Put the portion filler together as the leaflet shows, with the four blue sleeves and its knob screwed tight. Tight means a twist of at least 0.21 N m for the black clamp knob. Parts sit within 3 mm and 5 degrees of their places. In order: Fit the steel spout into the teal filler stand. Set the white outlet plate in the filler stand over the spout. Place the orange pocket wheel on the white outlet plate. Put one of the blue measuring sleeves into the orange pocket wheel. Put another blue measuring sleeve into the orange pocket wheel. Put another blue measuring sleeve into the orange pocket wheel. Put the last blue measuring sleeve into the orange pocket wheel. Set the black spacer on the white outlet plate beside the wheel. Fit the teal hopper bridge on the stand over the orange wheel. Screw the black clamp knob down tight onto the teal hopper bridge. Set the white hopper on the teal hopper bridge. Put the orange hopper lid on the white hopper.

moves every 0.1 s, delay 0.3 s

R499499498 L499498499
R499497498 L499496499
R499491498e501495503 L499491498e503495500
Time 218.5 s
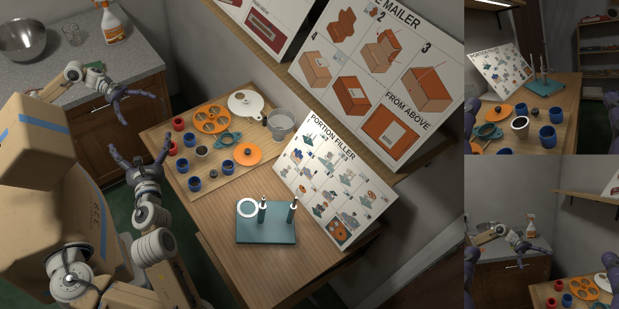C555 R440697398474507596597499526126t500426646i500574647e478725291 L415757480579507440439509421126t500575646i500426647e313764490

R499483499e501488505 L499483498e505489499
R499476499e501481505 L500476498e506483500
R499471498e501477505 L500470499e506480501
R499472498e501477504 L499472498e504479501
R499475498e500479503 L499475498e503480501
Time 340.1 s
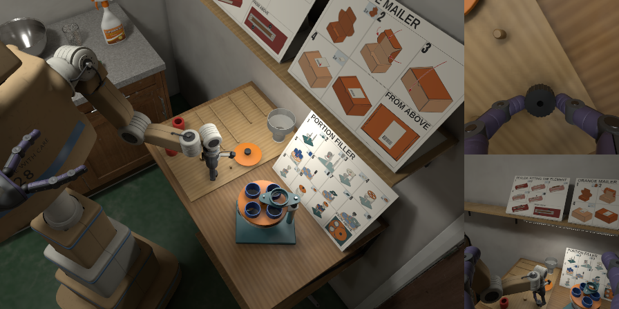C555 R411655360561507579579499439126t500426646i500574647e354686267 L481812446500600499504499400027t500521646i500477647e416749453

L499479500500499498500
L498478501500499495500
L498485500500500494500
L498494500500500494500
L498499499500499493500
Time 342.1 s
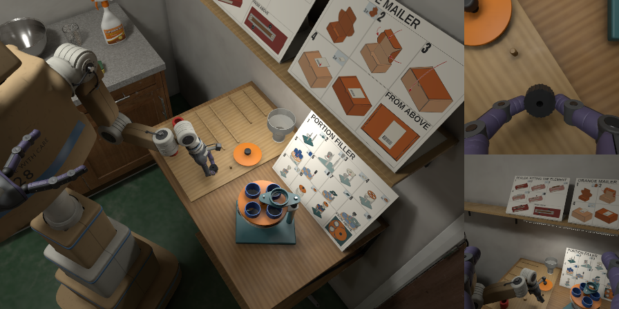C555 R411655360561507579579499439126t500426646i500574647e354686267 L481803446535594501504500400024t500519645i500479646e397755457

B506501500
B516502499
L501499500 B525503498
L502500500 B531504498
B530504499
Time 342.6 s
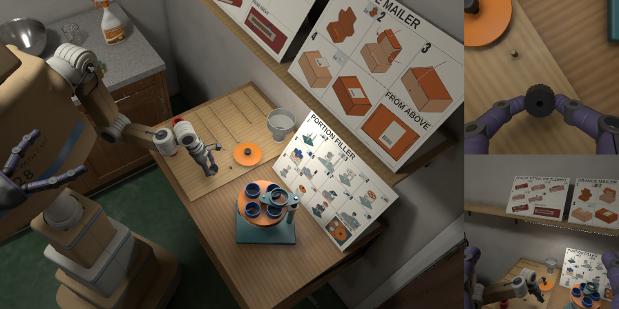C555 R411655360561507579579499439126t500426646i500574647e355686267 L481803446536593501504500400024t500519645i500479646e398755456

B527503499
B518502499
hold
hold
hold
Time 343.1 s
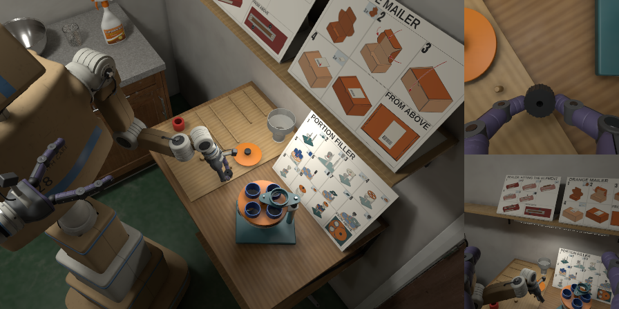C555 R426655354561507579579499439126t500426646i500574647e367686262 L496804440535594501504500400024t500519645i500479646e411755451

hold
hold
hold
hold
hold
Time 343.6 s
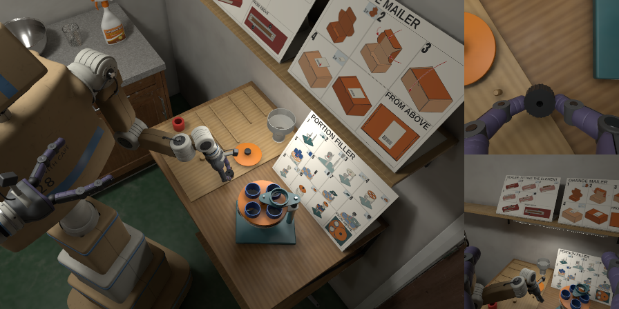C555 R426655354561507579579498439126t500426646i500574647e369686261 L497803440536593501504500400024t500519645i500479646e413755451

L498498501
hold
hold
L501494500
L502488499500501499500
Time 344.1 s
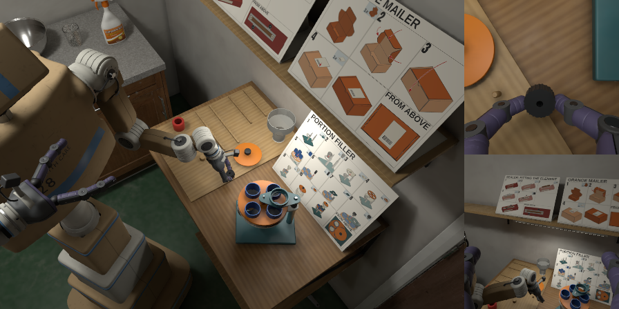C555 R426655354561507579579499439126t500426646i500574647e369686261 L497803440535593501504500400024t500519645i500479646e413755451

L505476496500501497500
L508466493500501496500
L511457490500500494500
L512452487500499493500
L512450484500498492500
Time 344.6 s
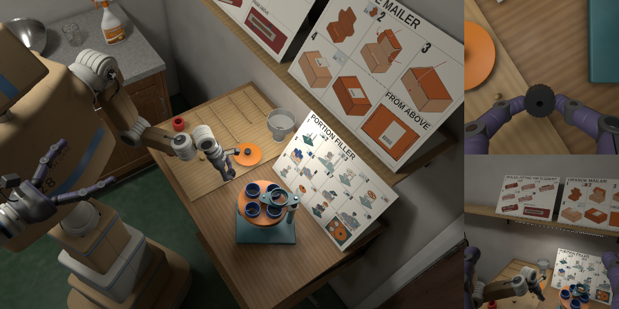C555 R427655354561507579579499439126t500426646i500574647e369686261 L498798439537593501503500400024t500519645i500479646e415754455

L513450482500497492500
L515453477499496493500
L518456472499495494500
L522465468500494496500
L528473464500494499500
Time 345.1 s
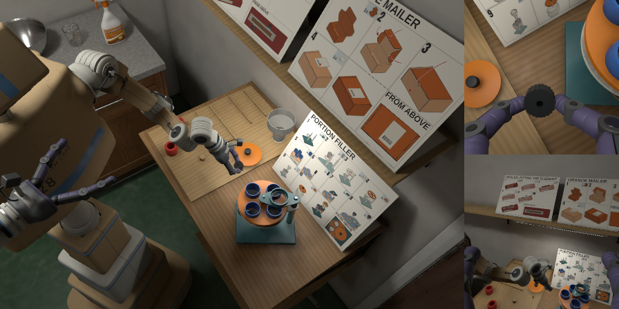C555 R427655354561507579579499439126t500426646i500574647e369686261 L505775431549587503505501400024t500519645i500479646e436744473

L532482461499493502500
L534488460498493504500
L528492465498493508500
L518495473497495512500
L508497482496497513500
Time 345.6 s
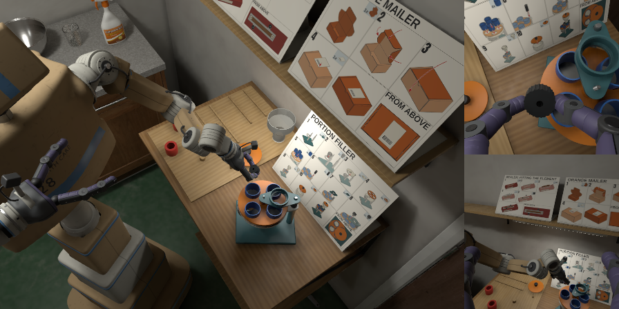C555 R427655354561507579579499439126t500426646i500574647e369686261 L519760415552585509517501401024t500519645i500479646e455734459

L502498489496498511500
L499499493496498511500
L497499495496498511500
L496499495496498512500
L495499496496498513500
